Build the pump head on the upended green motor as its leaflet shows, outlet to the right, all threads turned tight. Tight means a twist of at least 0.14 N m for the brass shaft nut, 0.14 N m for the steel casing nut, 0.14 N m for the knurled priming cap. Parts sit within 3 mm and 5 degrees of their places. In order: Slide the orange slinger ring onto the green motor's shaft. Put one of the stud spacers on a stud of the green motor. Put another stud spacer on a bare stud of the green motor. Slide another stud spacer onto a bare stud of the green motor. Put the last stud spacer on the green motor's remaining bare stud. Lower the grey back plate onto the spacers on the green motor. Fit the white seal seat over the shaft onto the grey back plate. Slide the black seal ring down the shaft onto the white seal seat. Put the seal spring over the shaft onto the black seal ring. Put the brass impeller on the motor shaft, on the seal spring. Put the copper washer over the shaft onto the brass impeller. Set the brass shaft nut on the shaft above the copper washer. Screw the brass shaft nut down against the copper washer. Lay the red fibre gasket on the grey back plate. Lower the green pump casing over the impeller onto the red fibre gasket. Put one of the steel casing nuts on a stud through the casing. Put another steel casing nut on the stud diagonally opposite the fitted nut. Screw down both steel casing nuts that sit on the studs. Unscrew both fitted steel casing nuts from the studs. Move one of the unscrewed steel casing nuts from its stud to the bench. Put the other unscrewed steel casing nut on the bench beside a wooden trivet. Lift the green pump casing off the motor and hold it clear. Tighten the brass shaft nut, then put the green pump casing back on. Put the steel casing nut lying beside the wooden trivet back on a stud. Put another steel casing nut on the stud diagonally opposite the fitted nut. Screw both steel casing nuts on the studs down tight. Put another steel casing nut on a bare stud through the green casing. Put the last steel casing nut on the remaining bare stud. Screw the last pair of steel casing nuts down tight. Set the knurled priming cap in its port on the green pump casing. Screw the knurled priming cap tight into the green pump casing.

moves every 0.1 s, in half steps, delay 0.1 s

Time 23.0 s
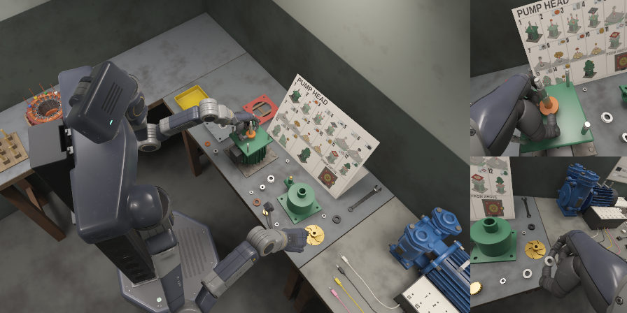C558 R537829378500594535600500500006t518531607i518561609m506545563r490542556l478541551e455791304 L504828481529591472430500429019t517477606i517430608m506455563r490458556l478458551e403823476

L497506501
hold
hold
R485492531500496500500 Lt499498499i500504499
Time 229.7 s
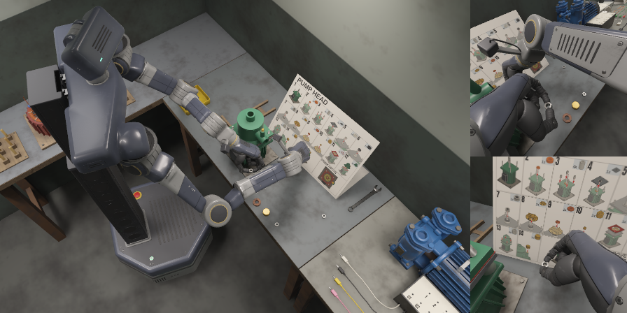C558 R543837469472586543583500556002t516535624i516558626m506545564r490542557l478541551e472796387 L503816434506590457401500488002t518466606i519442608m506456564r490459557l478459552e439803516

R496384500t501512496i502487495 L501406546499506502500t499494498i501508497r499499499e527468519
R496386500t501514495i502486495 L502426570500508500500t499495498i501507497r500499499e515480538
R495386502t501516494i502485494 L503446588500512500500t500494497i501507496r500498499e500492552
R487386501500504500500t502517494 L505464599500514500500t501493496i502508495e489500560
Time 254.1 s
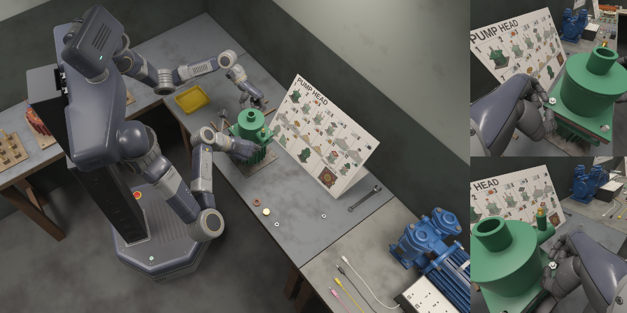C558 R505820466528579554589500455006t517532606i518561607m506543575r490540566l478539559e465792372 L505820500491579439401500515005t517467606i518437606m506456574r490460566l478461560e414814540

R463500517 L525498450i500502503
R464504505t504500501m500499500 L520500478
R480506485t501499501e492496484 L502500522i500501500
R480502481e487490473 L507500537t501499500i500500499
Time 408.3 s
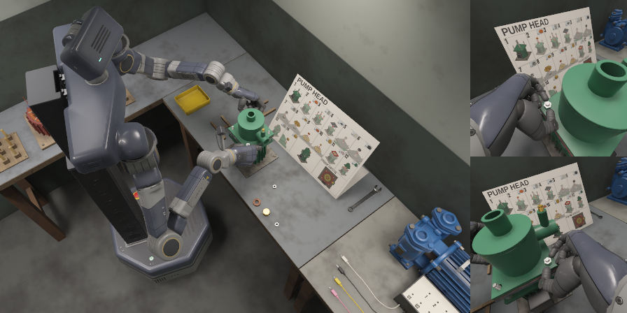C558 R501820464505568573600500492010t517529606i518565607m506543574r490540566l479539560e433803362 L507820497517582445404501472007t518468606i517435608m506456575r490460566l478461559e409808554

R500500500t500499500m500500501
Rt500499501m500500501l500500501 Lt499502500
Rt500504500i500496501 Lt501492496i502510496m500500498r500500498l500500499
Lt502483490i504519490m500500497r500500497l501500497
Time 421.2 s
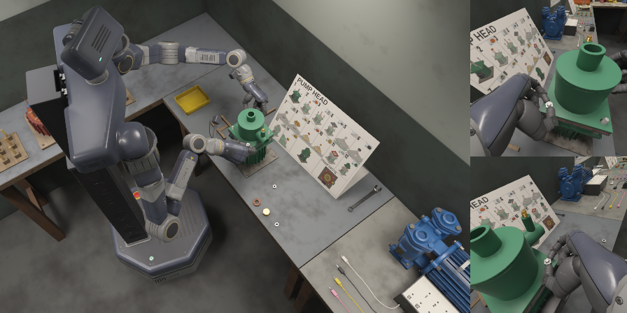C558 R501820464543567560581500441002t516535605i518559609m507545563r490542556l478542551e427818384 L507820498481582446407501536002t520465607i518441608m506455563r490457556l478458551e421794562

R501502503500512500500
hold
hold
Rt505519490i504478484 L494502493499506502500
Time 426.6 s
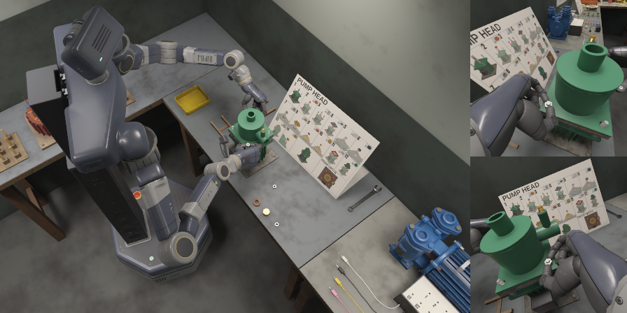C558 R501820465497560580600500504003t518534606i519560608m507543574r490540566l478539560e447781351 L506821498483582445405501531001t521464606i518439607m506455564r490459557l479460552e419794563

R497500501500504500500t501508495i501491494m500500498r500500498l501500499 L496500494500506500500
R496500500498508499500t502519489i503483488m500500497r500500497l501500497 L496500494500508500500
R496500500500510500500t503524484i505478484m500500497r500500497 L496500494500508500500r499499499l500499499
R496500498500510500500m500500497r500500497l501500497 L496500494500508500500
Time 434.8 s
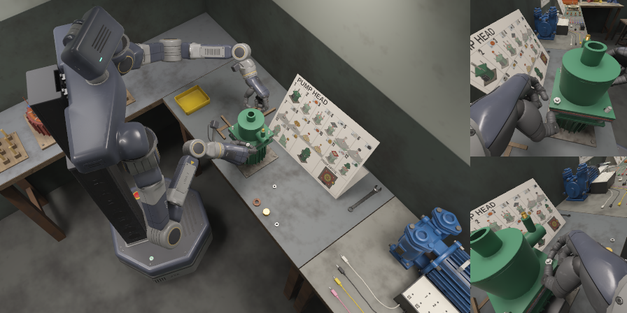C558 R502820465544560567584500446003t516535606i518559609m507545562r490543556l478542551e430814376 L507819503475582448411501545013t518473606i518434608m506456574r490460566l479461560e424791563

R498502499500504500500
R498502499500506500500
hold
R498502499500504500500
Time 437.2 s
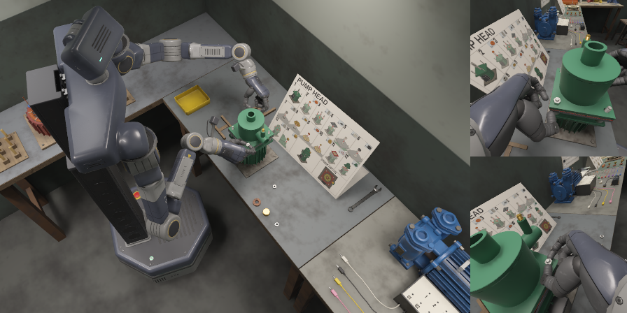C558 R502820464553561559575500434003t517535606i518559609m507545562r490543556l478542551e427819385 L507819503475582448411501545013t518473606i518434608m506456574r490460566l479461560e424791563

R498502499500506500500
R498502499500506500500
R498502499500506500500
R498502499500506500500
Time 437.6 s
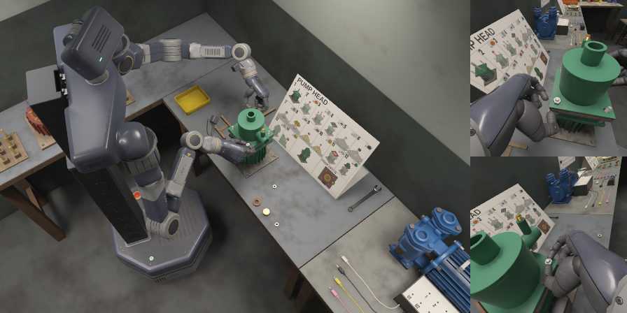C558 R502820464555560558573500431003t517535606i518559609m507545562r490543556l478542551e427820387 L507819503475582448411501545013t518473606i518434608m506456574r490460566l479461560e424791563

R498502499500506500500
R498502499500506500500
R498502499498506499500
R498502499499506497500
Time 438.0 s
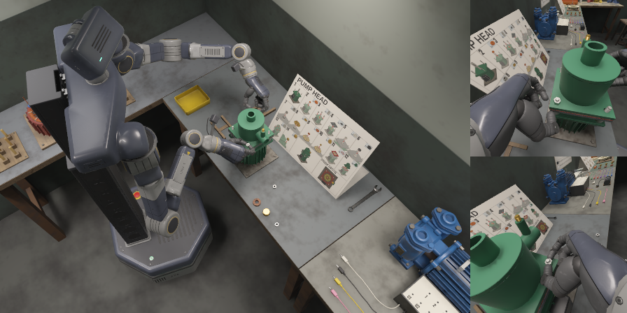C558 R502820464556561556571500429003t517535606i518559609m507545562r490543556l478542551e426820389 L507819503475582448411501545013t518473606i518434608m506456574r490460566l479461560e424791563

R498502499501506498500
hold
hold
Rt504512495i503485490
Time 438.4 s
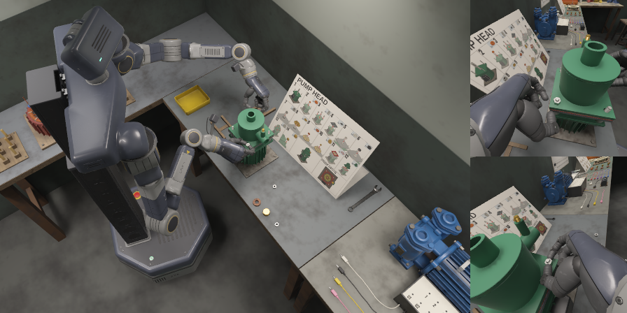C558 R502820464558560555569500428003t517535606i518559609m507545562r490543556l478542551e425821390 L507819503475582448411501545013t518473606i518434608m506456574r490460566l479461560e424791563

Rt501500500i500499500
Rt500498500i500501500
Rt500497500i500503500
Rt500496502i500504500
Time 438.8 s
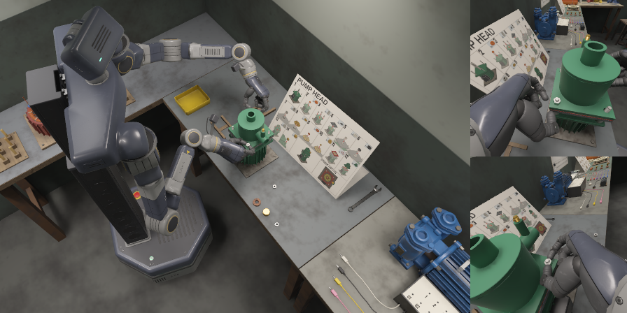C558 R502820464558560555569500427004t517533606i518560609m507545562r490543556l478542551e425821390 L507819503475582448411501545013t518473606i518434608m506456574r490460566l479461560e424791563

Rt499496501i499504500
Rt499496500i499504500
Rt498496500
Rt499497500
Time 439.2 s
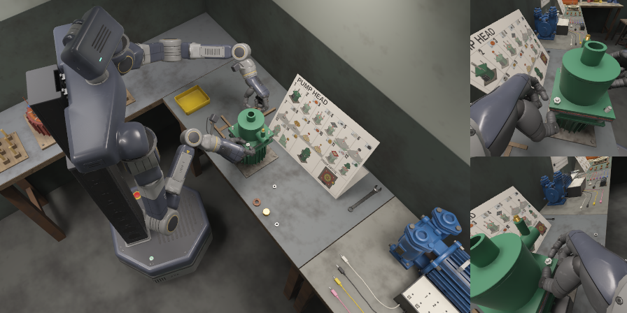C558 R502820464558560555569500427011t518529606i518564608m507545562r490543556l478542551e425821390 L507819503475582448411501545013t518473606i518434608m506456574r490460566l479461560e424791563

Rt499498500i500502501
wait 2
R500500500497492501500t498500500
R501500498497478501500
R502500496497468501500
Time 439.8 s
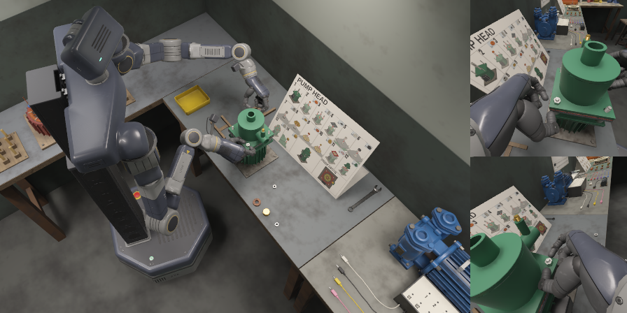C558 R502820465557561555570499429013t517528606i518566609m507545562r490543556l478542551e426821390 L507819503475582448411501545013t518473606i518434608m506456574r490460566l479461560e424791563

R500502496497466501500
R499502497497466503500
R499502497497464503500i499499500
R501502498497464501500t498500501
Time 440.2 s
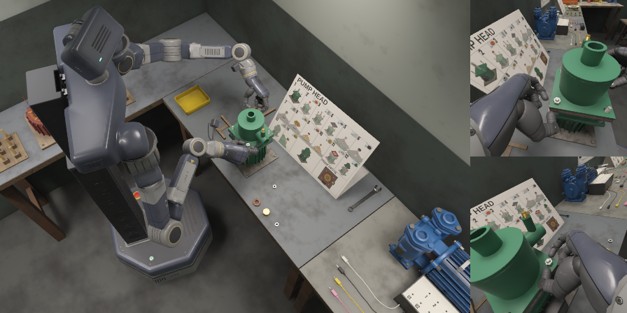C558 R502820465541563566585499448013t517528606i518566609m507545562r490543556l478542551e431814376 L507819503475582448411501545013t518473606i518434608m506456574r490460566l479461560e424791563

R501502498497466501500
R500502500497474501500t498501501
R498502499499486502500
R498502499i500500501
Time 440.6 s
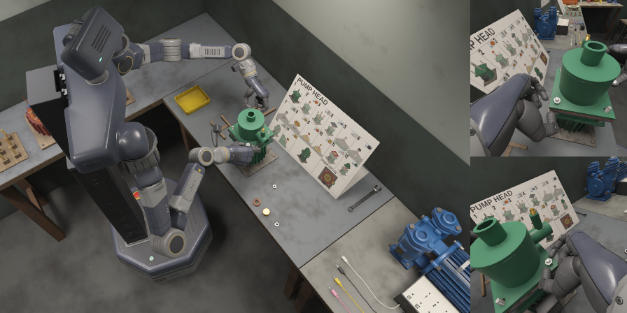C558 R501820465524564573595499469012t517528607i517565608m507545562r490543556l478542551e435805364 L507819503475582448411501545013t518473606i518434608m506456574r490460566l479461560e424791563

Rt498500500
Rt500505499i501494499m499498512r500497510l501497509
hold
Ri501494499
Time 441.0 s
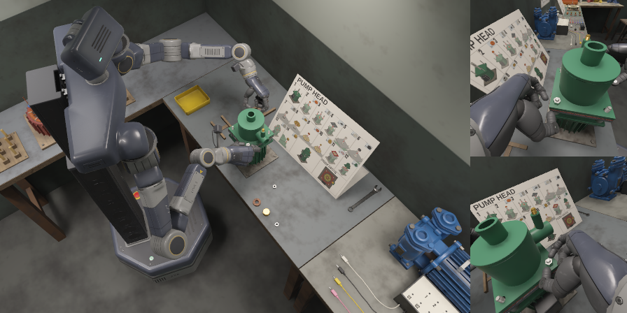C558 R501820465522564573596500471009t517530607i518563609m506544565r490542558l478541553e436804363 L507819503475582448411501545013t518473606i518434608m506456574r490460566l479461560e424791563

Rt500502500i500499500
hold
Rt501506496i502491495m500501499r500500499l500500499
Rt502516490i504482488m501500497r500500497l500500497
Rt502519488i504479485l501500497
Ri504480486m500500497r500500497l501501497
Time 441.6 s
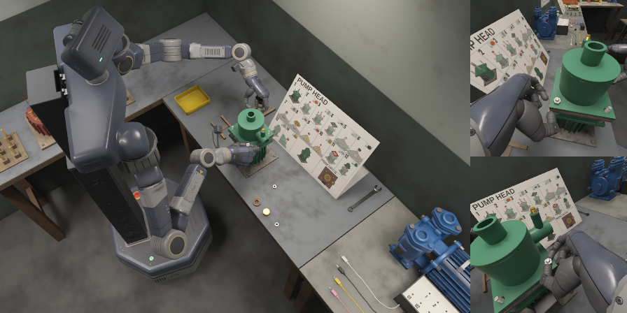C558 R501820465522565573596500471002t518535605i519559608m506544573r490540564l479539558e436804363 L507819503475582448411501545013t518473606i518434608m506456574r490460566l479461560e424791563

Rm500500497r500500497
R497500501500506500500t503521486i505477483m500500497l500500498
R496500500500516500500t503522485i505476482m500500497r500500497l500500498
R496500500500522500500m500500497l500500498
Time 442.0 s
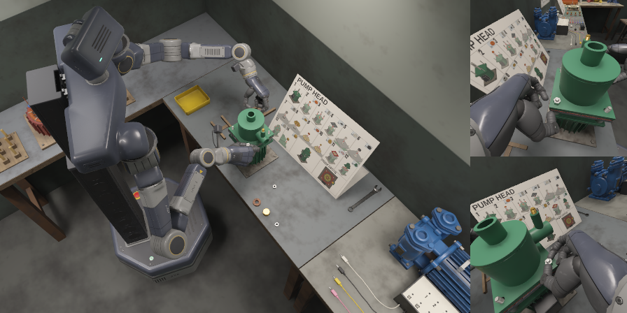C558 R501820465524565573595500469001t518535605i519559608m507543569r490540561l479540555e435804364 L507819503475582448411501545013t518473606i518434608m506456574r490460566l479461560e424791563

R496500500500524500500m500500497r500501497l500501498
R497500501500524500500
R497500501500524500500i505476480m500501498l500501498
R497500501500522500500m500501498r500501499
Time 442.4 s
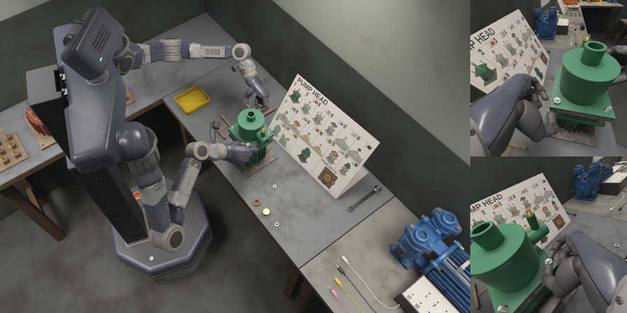C558 R501820465536565567589500454000t516536605i519559609m507543565r490541557l478541553e432812373 L507819503475582448411501545013t518473606i518434608m506456574r490460566l479461560e424791563

R498502499500516500500
R498502499500512500500t505520487m500501499r499501499l500501499
R498502499500510500500
R499502497500510500500
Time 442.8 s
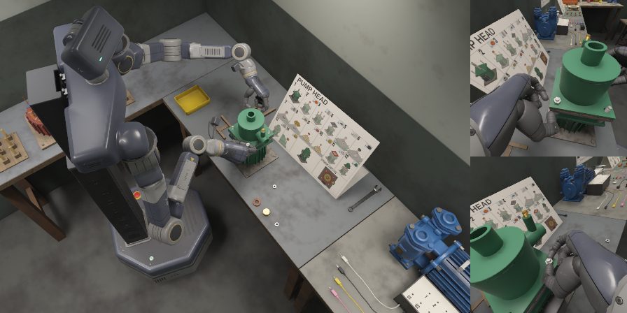C558 R502820465544565562582499443001t516536604i519559609m507545563r490542556l478541551e430816380 L507819503475582448411501545013t518473606i518434608m506456574r490460566l479461560e424791563

R499502497500510500500
R499502497500510500500
R499502497500510500500
R499502497502508501500t506520488i505475478r500501500
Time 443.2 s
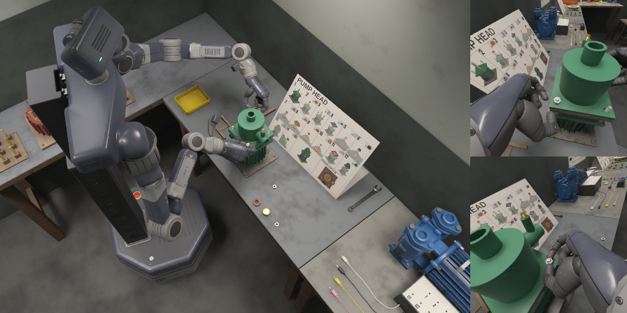C558 R502820465548564559578499438001t515536604i519559609m507545563r490542556l478542551e429818384 L507819503475582448411501545013t518473606i518434608m506456574r490460566l479461560e424791563

hold
hold
R499502497500504500500
hold
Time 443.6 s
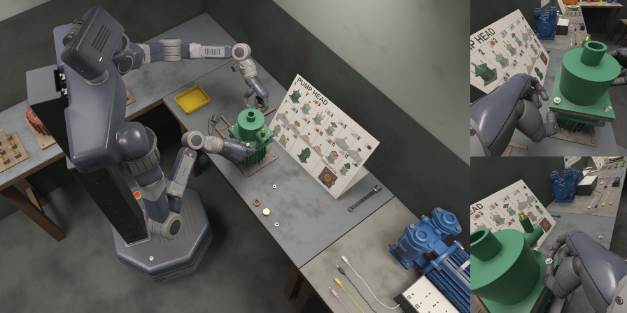C558 R502820465550564558576500435001t515536604i519559609m507545563r490543556l478542551e428819386 L507819503475582448411501545013t518473606i518434608m506456574r490460566l479461560e424791563

R499502497499504502500
R499502497499506502500t506519489i505475478
hold
R499502497500504500500
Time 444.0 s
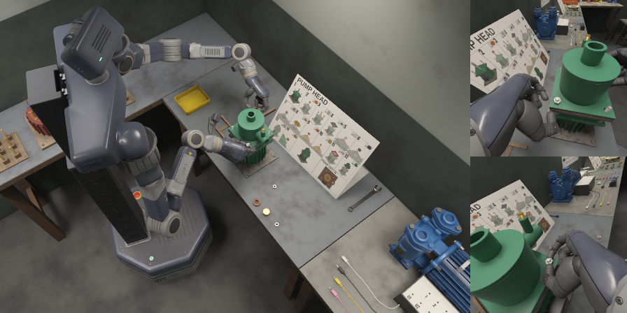C558 R502820465551565557574500433001t515536604i519559609m507545563r490543556l478542551e427820388 L507819503475582448411501545013t518473606i518434608m506456574r490460566l479461560e424791563

R499502497500504500500
R499502497500506500500
hold
R499502497500504500500t507519490i506475477
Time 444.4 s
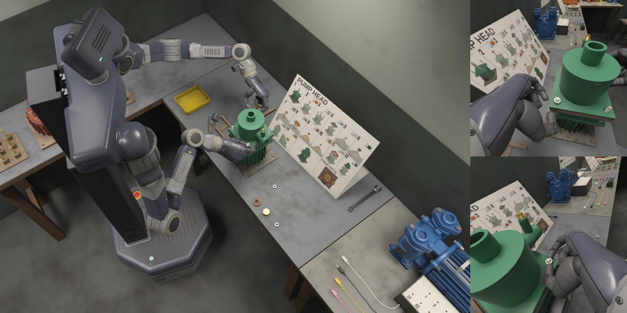C558 R502820465553564555572500431001t515536604i519559609m507545563r490543556l478542551e427821390 L507819503475582448411501545013t518473606i518434608m506456574r490460566l479461560e424791563

R499502497500506500500
hold
R499502497500504500500
R499502497500506500500
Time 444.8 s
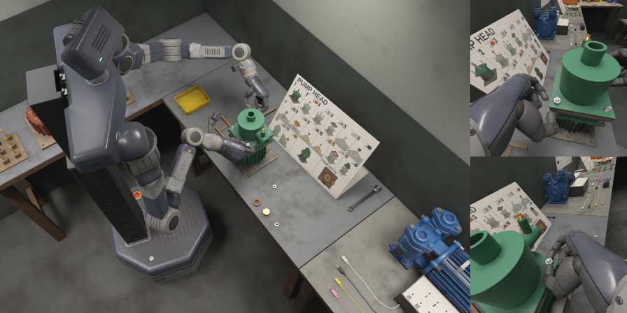C558 R502820465554564554571499430002t515536604i518559609m507545563r490543556l478542551e426821391 L507819503475582448411501545013t518473606i518434608m506456574r490460566l479461560e424791563

hold
R499502497500504500500
hold
hold
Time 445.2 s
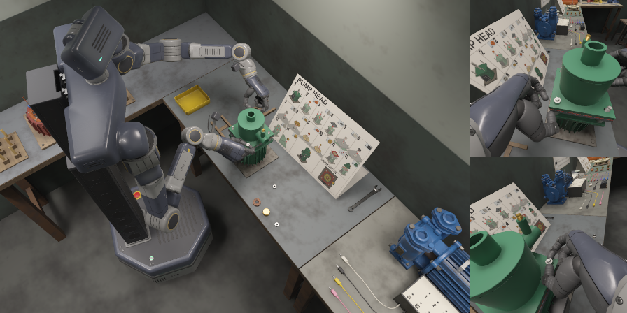C558 R502820464556564553569499428002t515536604i518559609m507545563r490543556l478542551e425822393 L507819503475582448411501545013t518473606i518434608m506456574r490460566l479461560e424791563

R499502497502504501500
hold
R498502499500504500500
R498502499500504500500
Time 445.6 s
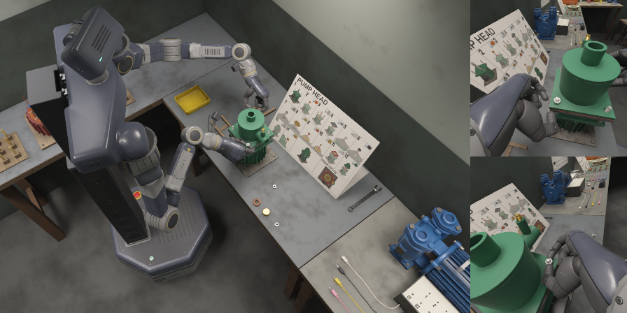C558 R502820464556564552568500427002t515536604i518559609m507545563r490543556l478542551e425822393 L507819503475582448411501545013t518473606i518434608m506456574r490460566l479461560e424791563

R498502499499504502500t508520491
R498502499499504502500
R498502499500504500500
R498502499500504500500
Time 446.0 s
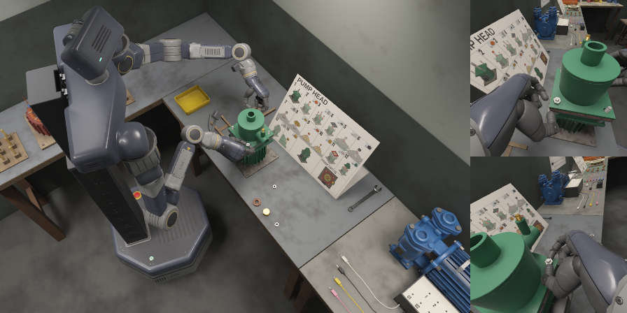C558 R502820464557565551567500426002t516535604i518559609m507545563r490543556l478542551e424823396 L507819503475582448411501545013t518473606i518434608m506456574r490460566l479461560e424791563

R498502499500504500500
R498502499502506501500
hold
R498502499500504500500
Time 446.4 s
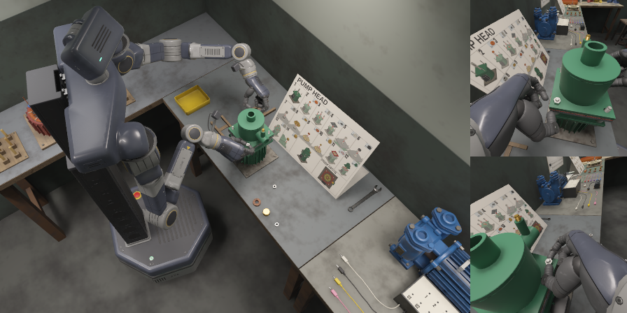C558 R502820464558564550565500424002t516535605i518559609m507545563r490543556l478542551e423823397 L507819503475582448411501545013t518473606i518434608m506456574r490460566l479461560e424791563

R498502499500504500500
R498502499500504500500
R498502499500504500500
R498502499500504500500
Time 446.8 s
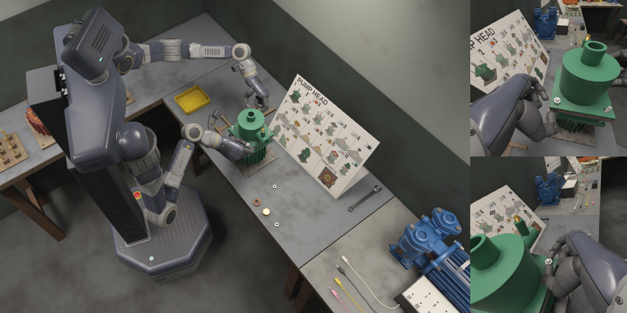C558 R502820464559564548564499423002t516535605i518559609m507545563r490543556l478542551e423823398 L507819503475582448411501545013t518473606i518434608m506456574r490460566l479461560e424791563

R498502499500504500500t508520491i507476476
R498502499502504501500
R498502499502504501500
R498502499499504502500
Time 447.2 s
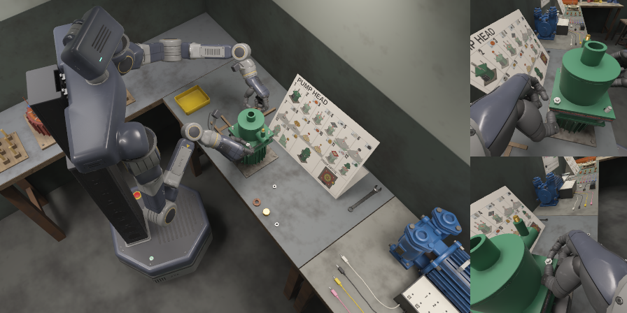C558 R502820464560564547562499422002t516535605i518559609m507545563r490543556l478542551e422824400 L507819503475582448411501545013t518473606i518434608m506456574r490460566l479461560e424791563

R498500499499504502500
hold
hold
R498502499501504498500
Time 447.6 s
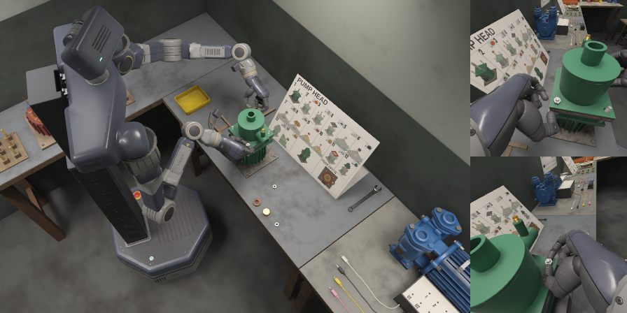C558 R502820464561565546561500421002t517535605i518559609m507545563r490543556l478542551e421824402 L507819503475582448411501545013t518473606i518434608m506456574r490460566l479461560e424791563

R498502499500508500500
R498502499500508500500
R498502499502508501500
R498502499502506501500
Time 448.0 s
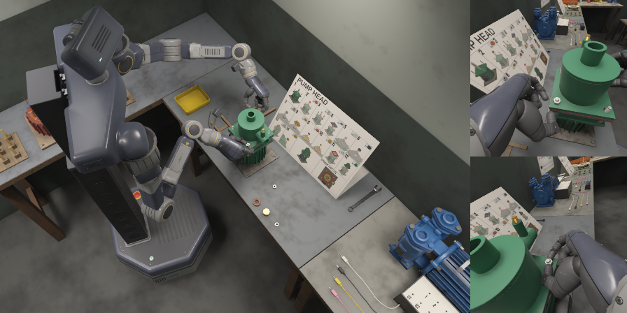C558 R502820464562564544558499419002t517535605i518559609m507545563r490543556l478542551e419824404 L507819503475582448411501545013t518473606i518434608m506456574r490460566l479461560e424791563

hold
R498500499500504500500
hold
R498502499500504500500
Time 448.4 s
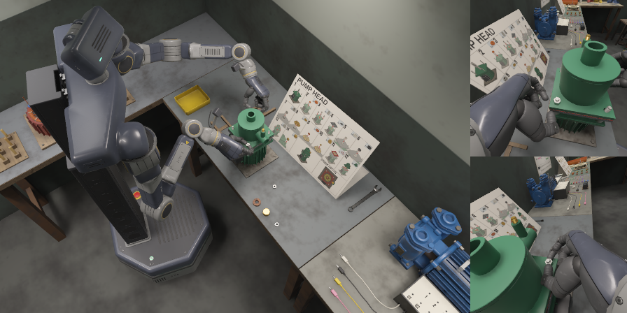C558 R502820464564564543556500417002t517535605i518558609m507545563r490543556l478542551e418824406 L507819503475582448411501545013t518473606i518434608m506456574r490460566l479461560e424791563

hold
hold
hold
R498500499500504500500
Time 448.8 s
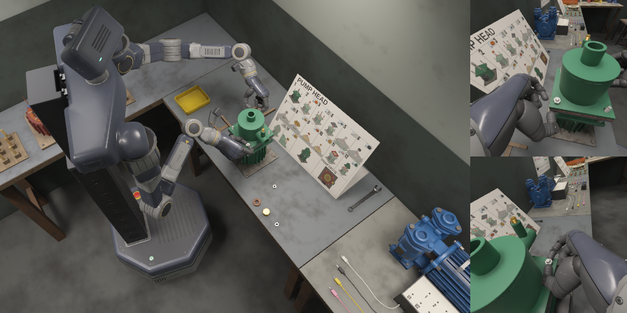C558 R502820464564564542556499417002t517535605i518558609m507545563r490543556l478542551e418824407 L507819503475582448411501545013t518473606i518434608m506456574r490460566l479461560e424791563

hold
hold
hold
R497500501502504501500
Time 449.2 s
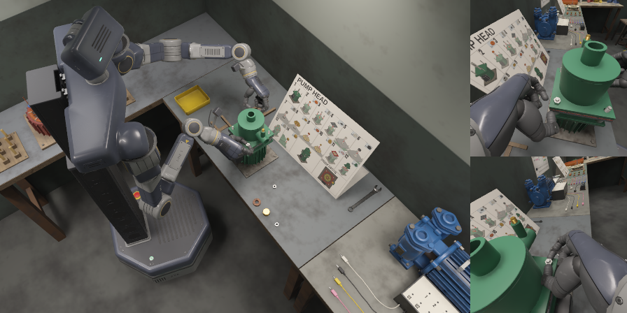C558 R502820464564564541555499416002t517535605i518558609m507545563r490543556l478542551e417825408 L507819503475582448411501545013t518473606i518434608m506456574r490460566l479461560e424791563

hold
hold
Rt506516493i505480484
Rt502506498i502492495
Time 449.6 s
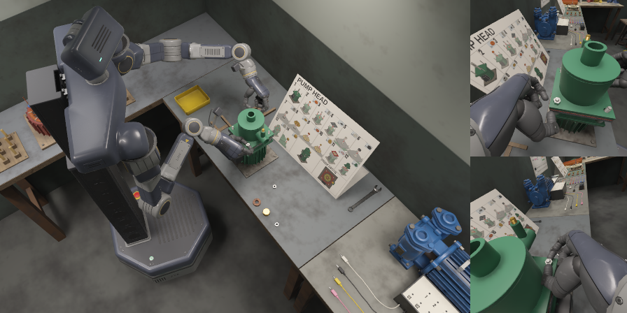C558 R502820464565564541554500416002t517535606i518558609m507545563r490543556l478542551e416825409 L507819503475582448411501545013t518473606i518434608m506456574r490460566l479461560e424791563

Rt500499500i500501500
Rt500497501i500502500
R498500499t500496502i499504500
Rt499495500i499504500
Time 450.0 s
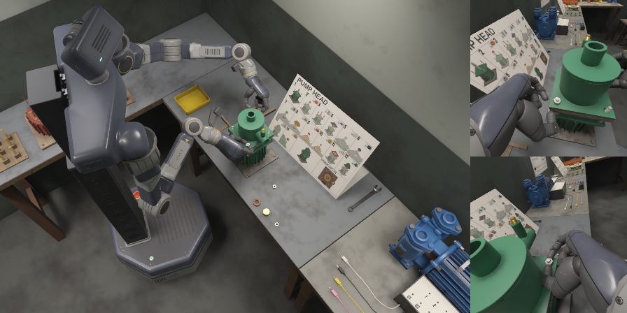C558 R502820464565564541553500415005t517533606i519560609m507545563r490543556l478542551e416825409 L507819503475582448411501545013t518473606i518434608m506456574r490460566l479461560e424791563

Rt500494500i499506499m500499505r500499502l501498504
Rt500494500i499505499m500499506r500498506l500499503
Rt500495501m500500506r500499504l501498506
Rt500496501i499500500m500500506l500499503
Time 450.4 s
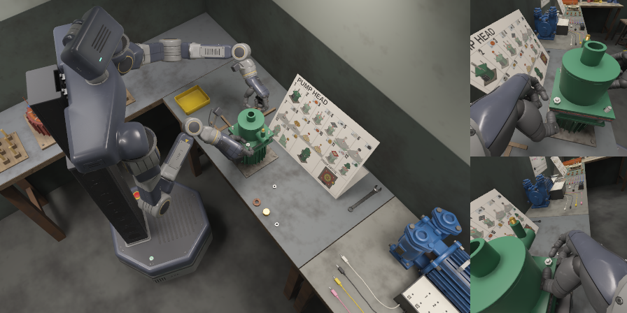C558 R502820464565564541553500415012t517528605i517566608m507544568r490541560l478541554e416825409 L507819503475582448411501545013t518473606i518434608m506456574r490460566l479461560e424791563

R497500501500498500500t500500501i500498499m500499505r500499505l501499505
R499500502501484498500t501507498i501492497m500499501r500499503l501500502
R500500500501468498500t501513495i502488494m500500497r500500499l501501499e551486411
R502500494503462499500t501514495i502488495m500500497l501500497
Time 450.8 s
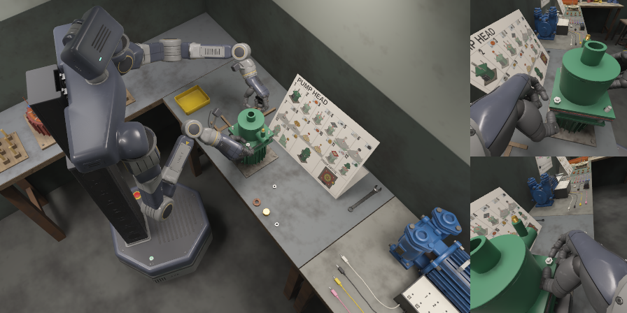C558 R502820465562564546560500420007t518531605i518562606m507543572r490540564l479539558e419824404 L507819504475582448411501545013t518473606i518434608m506456574r490460566l479461560e424791563

R500500496503462499500t500495502i499505503m500500502r500500502l500500502
R499500497503462499500t499493503i499507503m500500502r500499503l500500502
R499500497503460499500t499492503i499508503m500500502r500499503l500500502
R500500496503460499500t500497501i499505502m500500502r500500502l500499501
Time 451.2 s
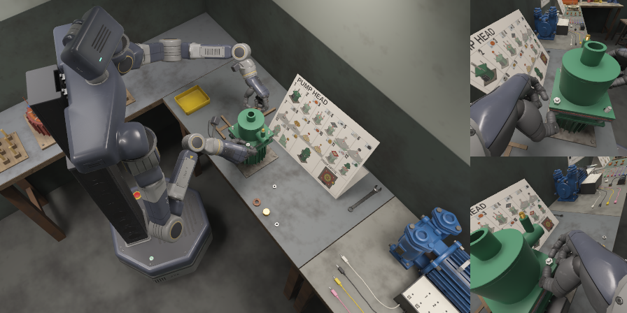C558 R502820465544562565583501444011t518529606i518565607m507543572r490540565l479540559e432814377 L507819503475582448411501545013t518473606i518434608m506456574r490460566l479461560e424791563

R501500498503462499500
R501500498503462499500t499500500
R501500498503460499500t499501500i499501502
R503502499503460499500t500501500
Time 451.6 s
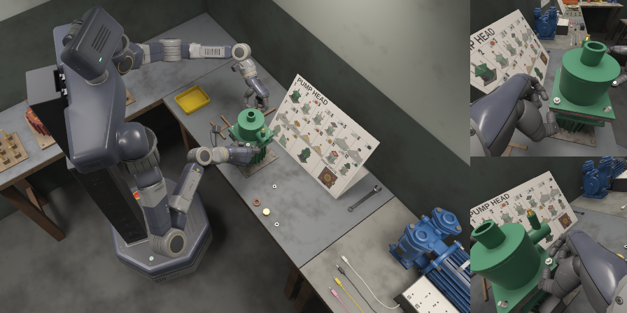C558 R501820465526561575594501467012t517528607i517567608m507543574r490540566l478539560e435805365 L507819503475582448411501545013t518473606i518434608m506456574r490460566l479461560e424791563

R502502501503462499500
R502502501503462499500i499501501
R502502501503464499500
R502502501501476498500i500500501
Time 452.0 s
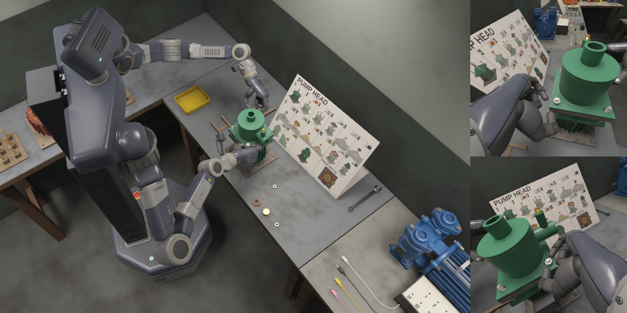C558 R501820465504559580600500495011t517529607i517566608m507543574r490540566l478539560e442789353 L507819503475582448411501545013t518473606i518434608m506456574r490460566l479461560e424791563

hold
hold
Rt500504500i500496500
Ri501494500
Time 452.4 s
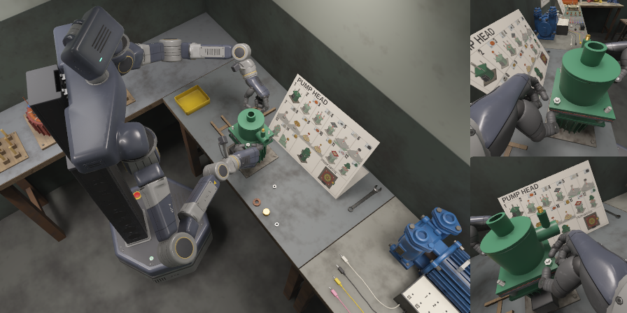C558 R501820465499559581600499502010t518529607i518565609m507543574r490540566l478539560e446781351 L507819503475582448411501545013t518473606i518434608m506456574r490460566l479461560e424791563

Rt500504500i501494499
Ri501494500
R497500501t500502500i500499500
Rt500501500
Rt501507495i502490494m500500499r500500498l501501499
